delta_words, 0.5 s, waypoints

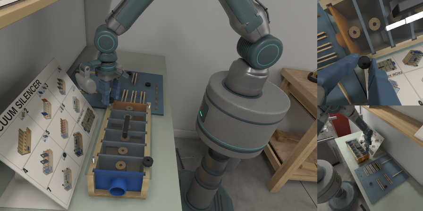R -135 491 672, 0 100 0, -59 0 -81, 30. Base. Camera 621, 8 58 81, 99 -14 0

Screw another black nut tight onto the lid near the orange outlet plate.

R left 2 away 17 cw 68 close 10 B500500500
